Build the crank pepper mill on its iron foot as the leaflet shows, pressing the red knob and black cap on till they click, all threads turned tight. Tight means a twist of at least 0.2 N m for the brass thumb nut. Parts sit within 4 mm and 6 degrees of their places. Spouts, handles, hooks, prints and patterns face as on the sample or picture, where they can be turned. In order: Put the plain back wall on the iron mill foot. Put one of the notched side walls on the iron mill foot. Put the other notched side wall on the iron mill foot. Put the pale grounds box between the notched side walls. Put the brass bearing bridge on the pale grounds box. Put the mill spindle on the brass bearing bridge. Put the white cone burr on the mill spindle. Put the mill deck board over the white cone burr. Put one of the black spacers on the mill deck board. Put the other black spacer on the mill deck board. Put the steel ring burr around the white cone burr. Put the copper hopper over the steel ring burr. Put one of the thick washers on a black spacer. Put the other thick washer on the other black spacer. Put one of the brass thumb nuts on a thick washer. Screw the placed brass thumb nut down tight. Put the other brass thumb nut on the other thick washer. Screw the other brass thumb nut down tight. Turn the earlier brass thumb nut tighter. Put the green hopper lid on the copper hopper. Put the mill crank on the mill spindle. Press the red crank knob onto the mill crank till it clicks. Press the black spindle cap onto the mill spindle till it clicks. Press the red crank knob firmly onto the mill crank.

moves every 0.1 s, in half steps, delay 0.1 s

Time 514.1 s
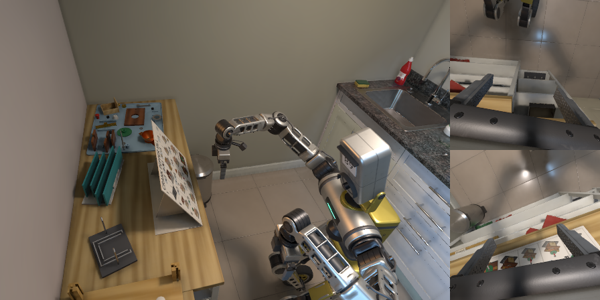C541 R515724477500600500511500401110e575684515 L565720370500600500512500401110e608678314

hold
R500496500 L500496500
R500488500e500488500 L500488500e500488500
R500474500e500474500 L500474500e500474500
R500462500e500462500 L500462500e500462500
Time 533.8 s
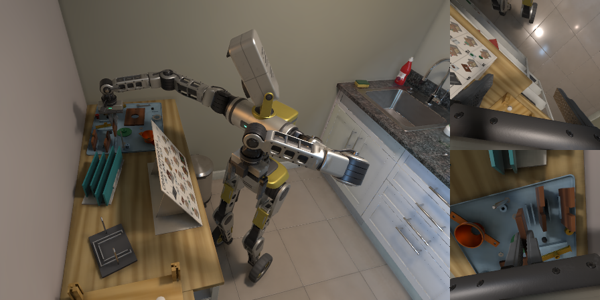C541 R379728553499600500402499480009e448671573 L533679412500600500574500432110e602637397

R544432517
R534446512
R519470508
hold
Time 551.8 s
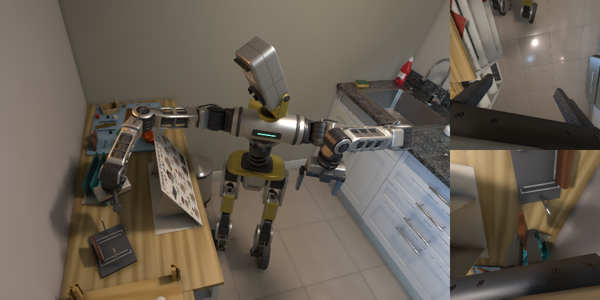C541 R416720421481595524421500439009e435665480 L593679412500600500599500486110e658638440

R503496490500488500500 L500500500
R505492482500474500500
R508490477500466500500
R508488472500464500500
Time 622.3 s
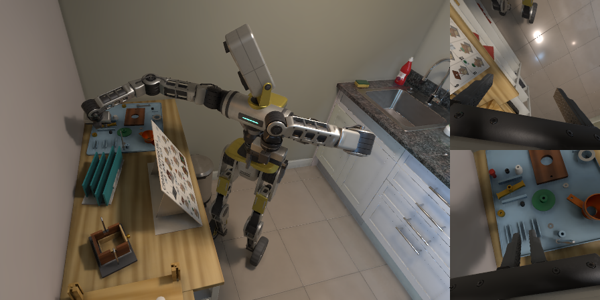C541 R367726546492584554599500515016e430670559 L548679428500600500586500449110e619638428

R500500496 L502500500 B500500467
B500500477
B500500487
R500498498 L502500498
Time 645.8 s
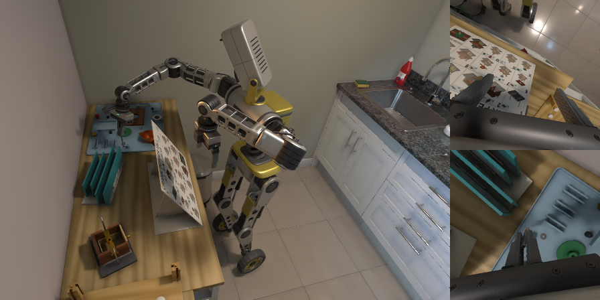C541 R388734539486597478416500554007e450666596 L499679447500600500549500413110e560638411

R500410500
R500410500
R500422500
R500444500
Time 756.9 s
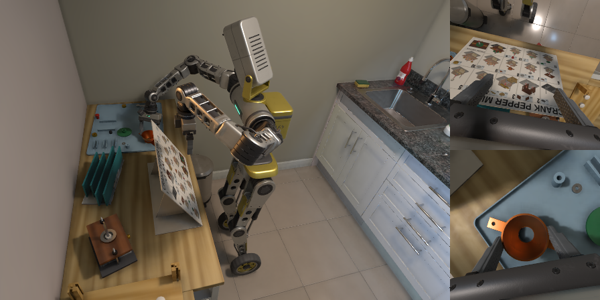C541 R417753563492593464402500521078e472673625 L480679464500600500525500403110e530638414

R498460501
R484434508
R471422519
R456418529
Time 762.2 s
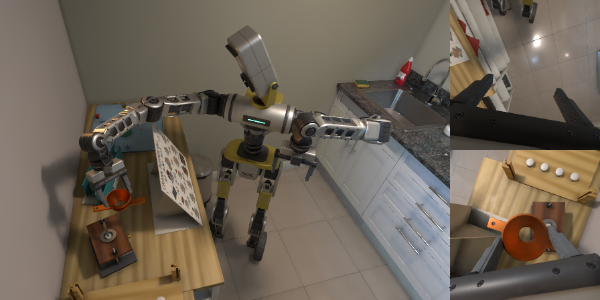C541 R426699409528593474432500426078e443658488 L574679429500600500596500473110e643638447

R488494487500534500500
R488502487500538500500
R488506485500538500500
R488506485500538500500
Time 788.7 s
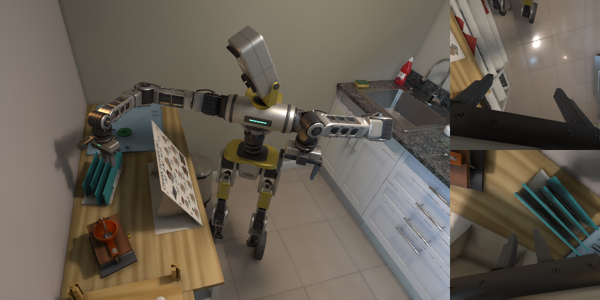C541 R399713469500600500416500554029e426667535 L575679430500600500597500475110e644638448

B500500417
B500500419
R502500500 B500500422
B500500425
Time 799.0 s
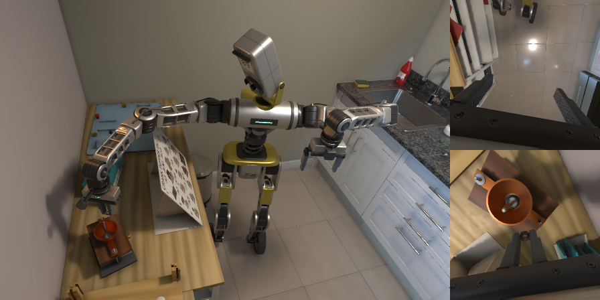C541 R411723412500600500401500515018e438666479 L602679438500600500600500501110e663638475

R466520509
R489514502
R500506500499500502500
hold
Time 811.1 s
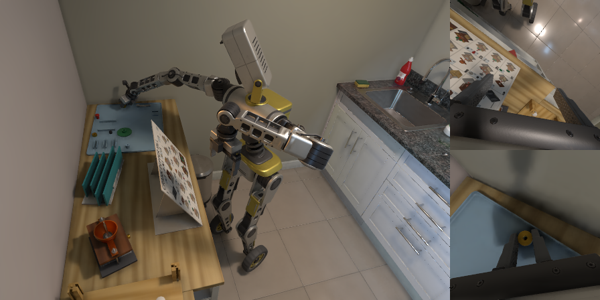C541 R361759642449579534555500584025e451684606 L515679438500600500564500423110e581638413

R502458499500502500500
R513458495500514500500
R521472486500526500500
R526486481500534500500
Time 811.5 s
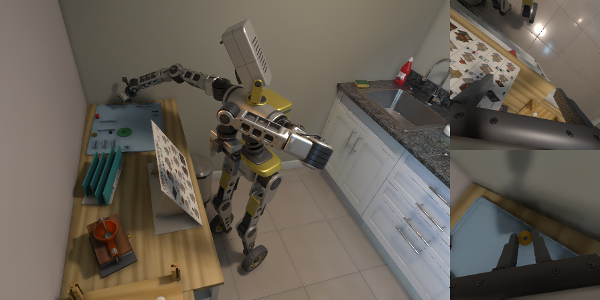C541 R362753642450579536558500581025e454679610 L515679438500600500564500423110e581638413

R528494482500538500500
R530500482500540500500
R531502477500540500500
R533502477500538500500
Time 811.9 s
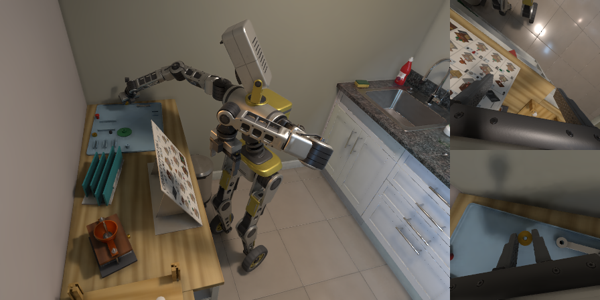C541 R368751638461579548578500563025e455677611 L515679438500600500564500423110e581638413

R533502477500538500500
R533502477500540500500
R531502477500540500500
R533502477500540500500
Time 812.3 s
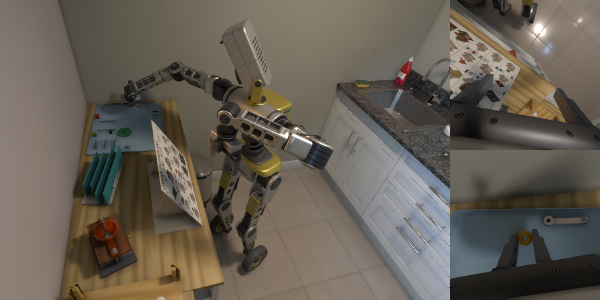C541 R375751633476579557592500539025e453677609 L515679438500600500564500423110e581638413

R533502477500540500500
R533502477500540500500
R533502475500538500500
R535502474499538498500
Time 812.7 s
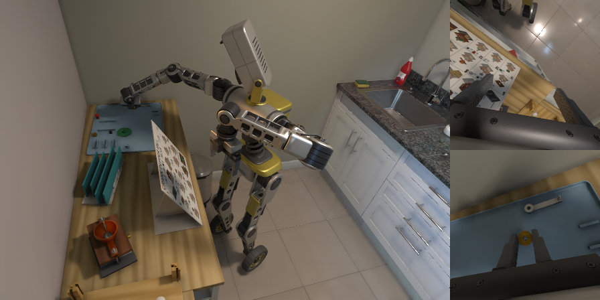C541 R382752628493579561599501510025e450678605 L515679438500600500564500423110e581638413

R535500474499538498500
R533500475500540500500
R532502473500540500500
R531510475500536500500
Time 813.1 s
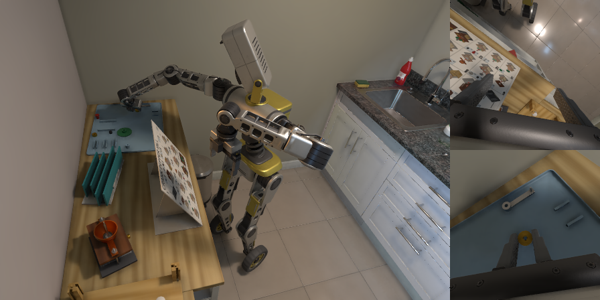C541 R389752622511579560598500481025e448679600 L514679438500600500564500423110e581638413

R525516479500530500500
R515518488500518500500
R505516495
R500510500
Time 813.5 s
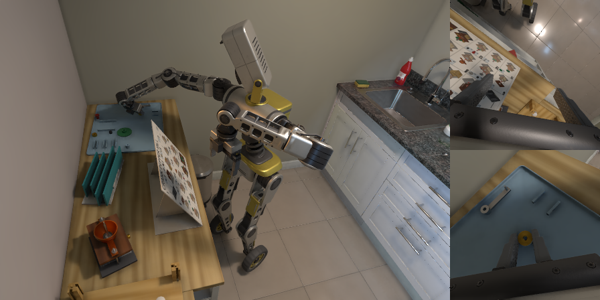C541 R394755618524579557592500461025e446681597 L514679438500600500564500423110e581638413

R500504500500500500500
R500500500
hold
hold
R500504500
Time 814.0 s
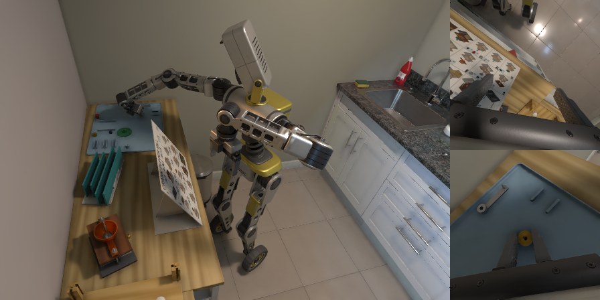C541 R395756618524579557592500460025e445682596 L514679438500600500564500423110e581638413

R500510500
R500512500
R500510500
R500508500
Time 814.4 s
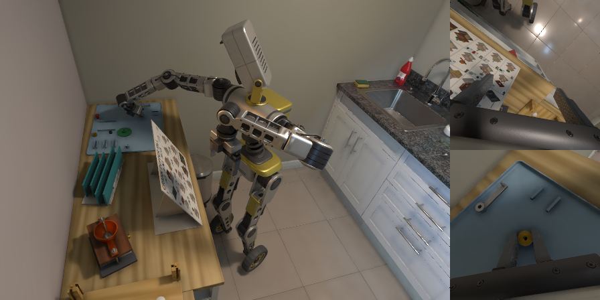C541 R394758618524579557592500460025e445682595 L514679438500600500564500423110e581638413

R500506500
hold
hold
R500500500500500500511
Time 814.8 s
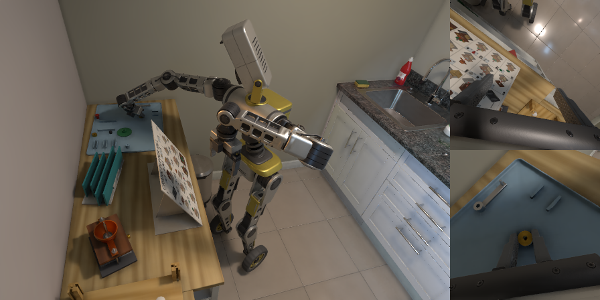C541 R395759618524579557592500460025e445683595 L515679438500600500564500423110e581638413

hold
hold
hold
R500498500
R500478500
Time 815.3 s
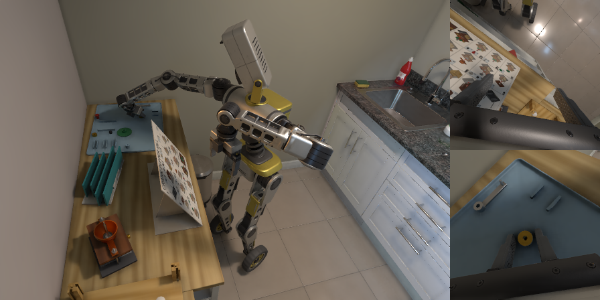C541 R395759618524579557592500460036e445683595 L515679438500600500564500423110e581638413

R498458501498498501500
R498454501496490501500e513466532
R498464501494480500500
R496480501492470500500
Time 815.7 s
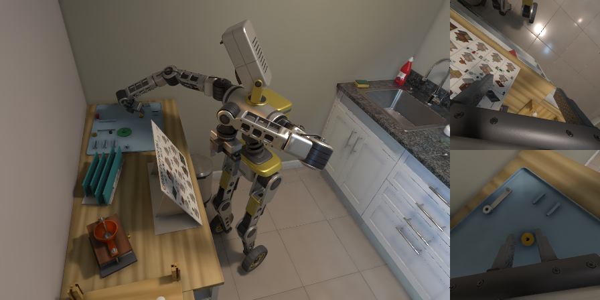C541 R394751618521580556594500465036e447679599 L515680438500600500564500423110e581638413

R497494503492464500500
R496500501490462501500
R496502501490464501500
R494500500490464501500
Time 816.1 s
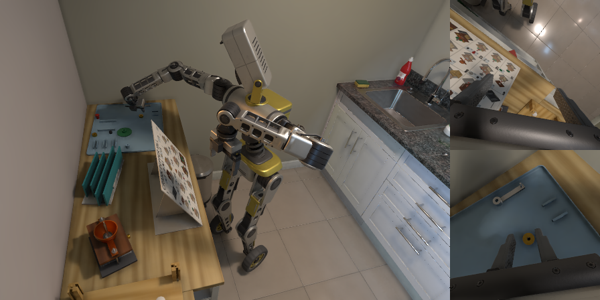C541 R393750618506584554600499491036e452676608 L515679438500600500564500423110e581638413

R496500499490462501500
R496500499489462499500
R496502499489462499500
R496502499489462499500
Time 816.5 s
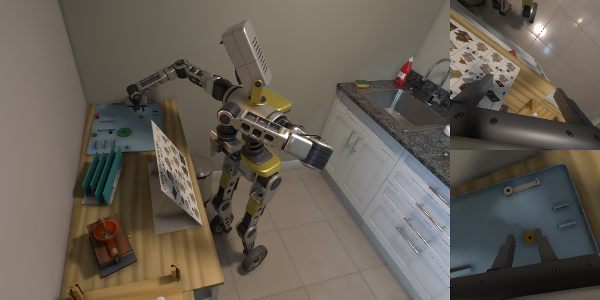C541 R392750618492588547598499518036e459676615 L515679438500600500564500423110e581638413

R498500499491464496503
R498500499491464496500
R499500496491464496500
R499500498491462496500
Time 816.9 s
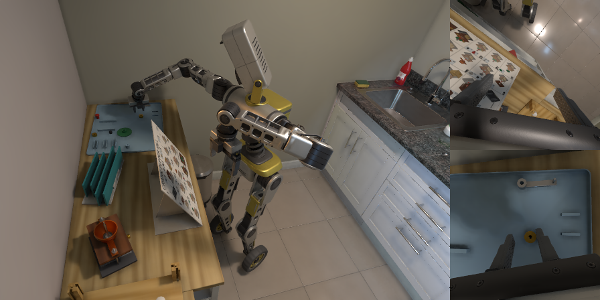C541 R392750618483591537590499544039e464677621 L514680438500600500564500423110e581638413

R499500498492462494500
R499502498492462494500
R499502498492464494503
R499500498492464492500
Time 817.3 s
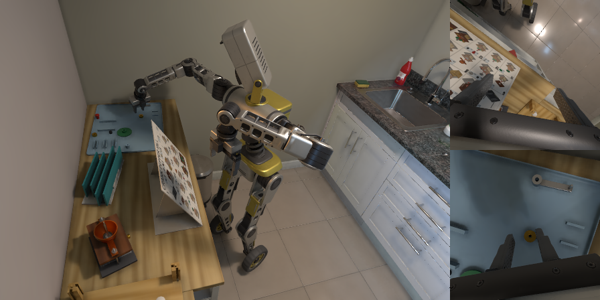C541 R392750617478594526574499568040e469677624 L514679438500600500564500423110e581638413

R499500498494462491500
R501500498494462491500
R501500498494462491500
R502500499496462491500e506508500
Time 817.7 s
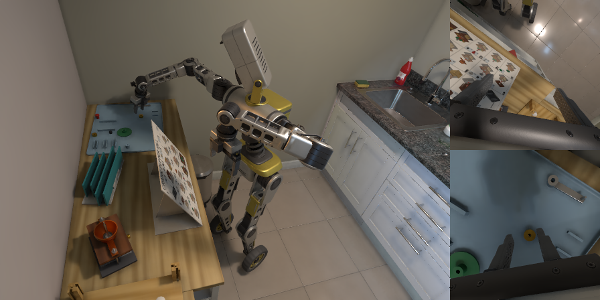C541 R392750617478596515552499585042e471677626 L514679438500600500564500423110e581638413

R502500499496462491500
R501500498496462491500
R504500499497462490500
R504500499499464490500
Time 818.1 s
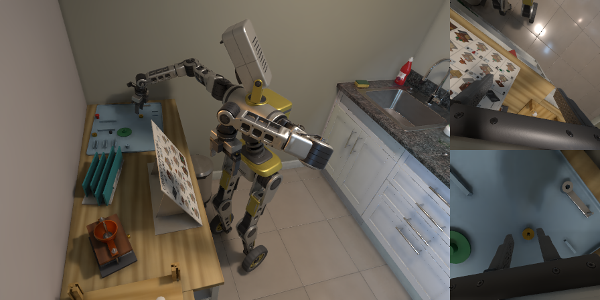C541 R392750616482598506527499596042e471678626 L514679438500600500564500423110e581638413

R502500499499464490500
R502500501499462490500
R502498501499462490500
R504498501499462490500
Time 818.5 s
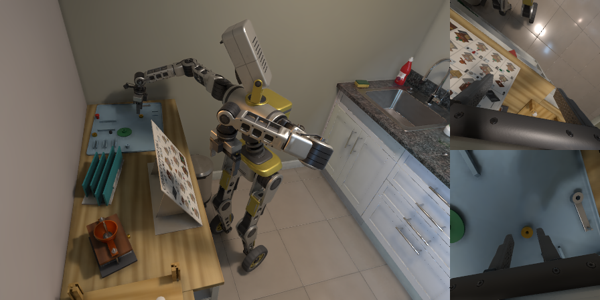C541 R393750616488599501499499600042e469677624 L514680438500600500564500423110e581638413

R504500499502462491500
R502500501502462491500
R502500501501464489500
R502508501501466489500
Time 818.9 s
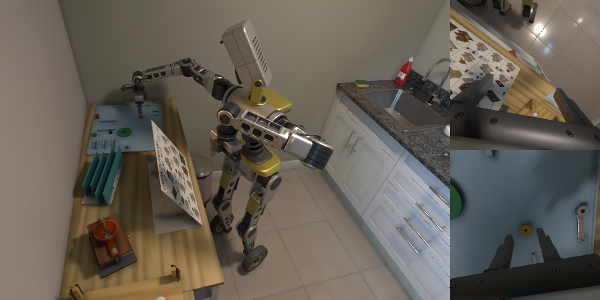C541 R393750617495600499472499596042e466677622 L515679438500600500564500423110e581638413

R505514503502470491500
R502516501501482496500
R501516502
R500510500
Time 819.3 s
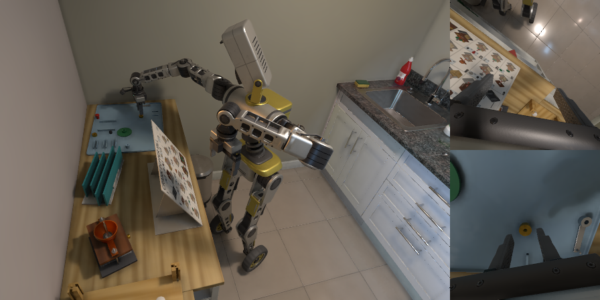C541 R394753617500600500455500589042e463676620 L515679438500600500564500423110e581638413

hold
R500500500
hold
R500502500
R500510500
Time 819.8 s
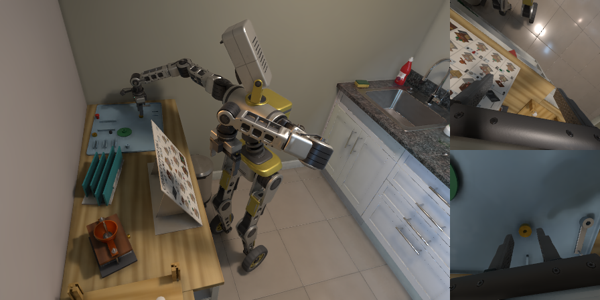C541 R394754617500600500456500590042e463676619 L515679438500600500564500423110e581638413

R501520502
R501524502
R501522502
R500518500
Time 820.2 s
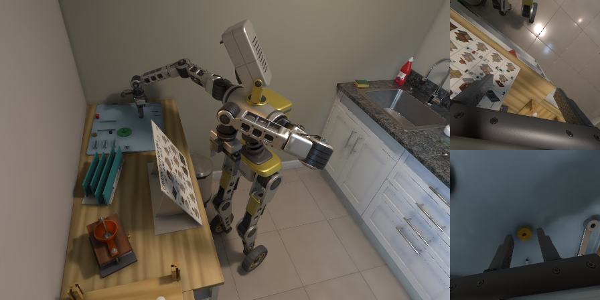C541 R394758617500600500456500590042e462676618 L514679438500600500564500423110e581638413

R500514500
hold
hold
R500500500500500500480
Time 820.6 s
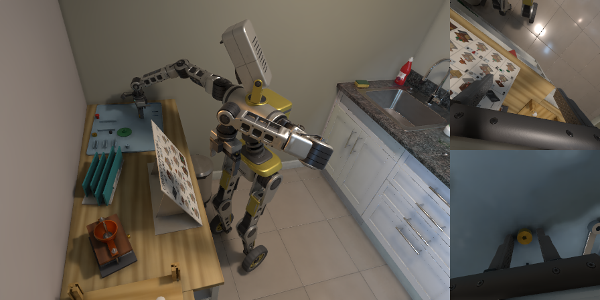C541 R394760617500600500456500590042e460677617 L514679438500600500564500423110e581638413

hold
hold
hold
hold
R500500500500500500497
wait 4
R500484500
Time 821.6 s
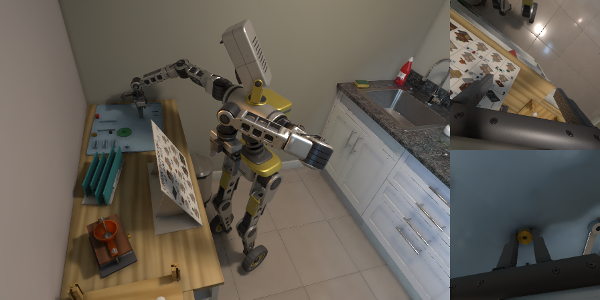C541 R394760617500600500456500590025e460677617 L515679438500600500564500423110e581638413

R500464500
R504438491
R506418482
R508410475
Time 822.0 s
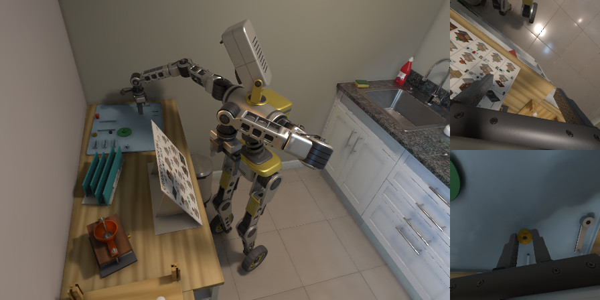C541 R395750616500600500456500590025e463676620 L514679438500600500564500423110e581638413

R509410471
R510410468
R508414469
R508426475
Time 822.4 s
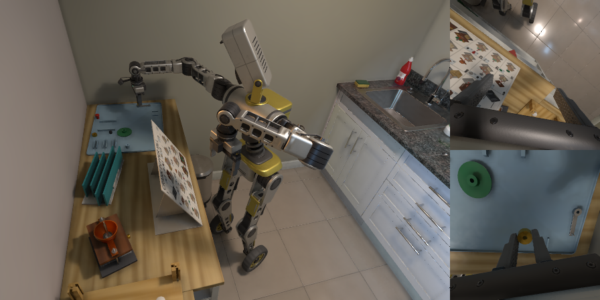C541 R396731610500600500456500590025e467676623 L514679438500600500564500423110e581638413

R507444480
R503470489
R501490496
hold
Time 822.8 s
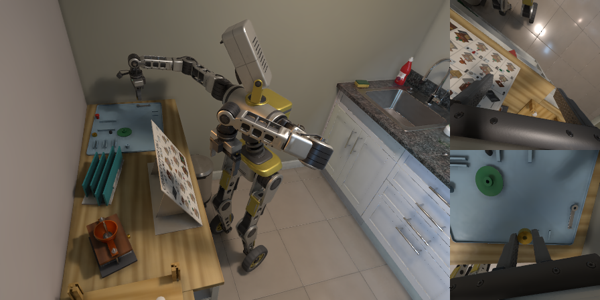C541 R398721606500600500456500590025e467675623 L515679438500600500564500423110e581638413

hold
B500500502
B500500508
B500500516
B500500524
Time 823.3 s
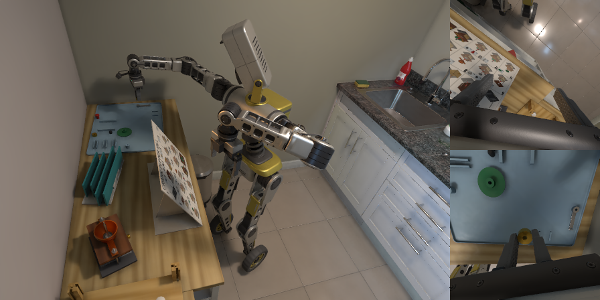C541 R396721604500600500454500589025e466675622 L516679437500600500565500424110e582638413

R500500498 B500500532
L502500500 B500500540
R500500498 B500500548
R500498498 B500500554
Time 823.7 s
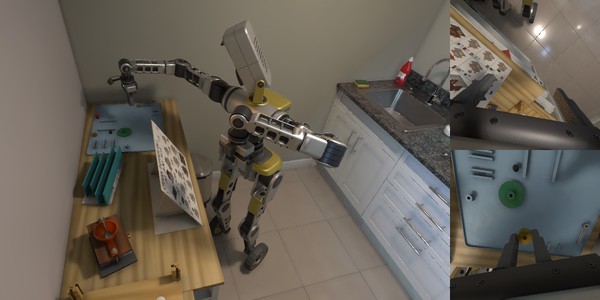C541 R389721587500600500445500584025e458675614 L526679433500600500572500431110e593638416

R500498498 B500500560
R500500498500498500500 B500500566
R500500498 B500500571
L502500498 B500500575
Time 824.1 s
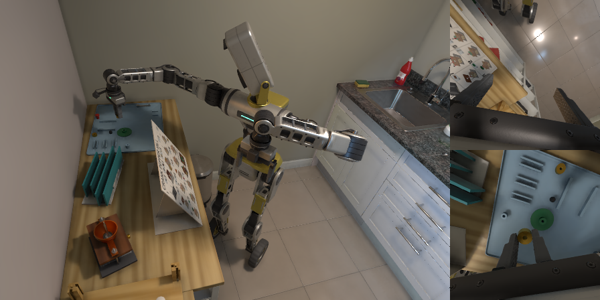C541 R382721555500600500430500572025e445675595 L544679429500600500584500445110e612638424

B500500579
B500500582
B500500583
R500500498500500502500 B500500584
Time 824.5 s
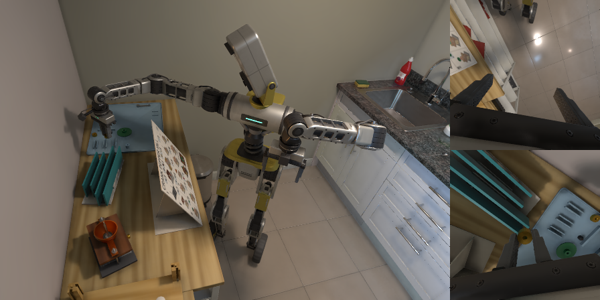C541 R380721513501600500415500553025e432675567 L568679428500600500594500467110e635638439

B500500584
B500500584
B500500582
R499498502 B500500580
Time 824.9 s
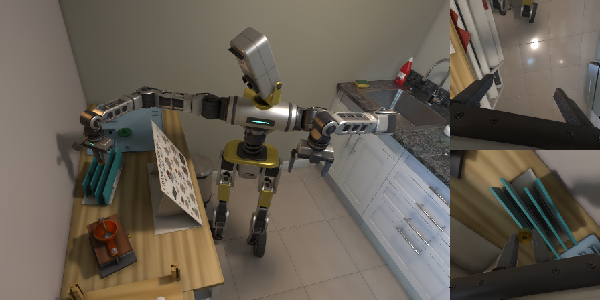C541 R390721469500600500405500531025e427675535 L593679434500600500600500491110e655638461

B500500576
B500500572
B500500567
B500500562
